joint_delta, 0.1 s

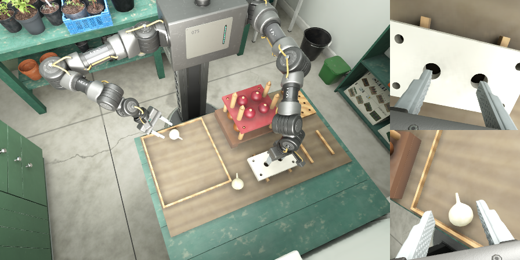R joints 83 85 -91 137 -45 2 -68, 385 -304 135, 29 58 -76, 54 -76 -37, 58. L joints 98 -4 -133 45 -61 36 -34, 672 122 71, 0 0 -100, 1 -100 0, 62. Torso joints 780. Base. Camera 910 -359 1068, -45 17 -88, 36 93 0

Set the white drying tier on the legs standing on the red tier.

R500500500500500500500500 L498500501501502496502500 B500500500
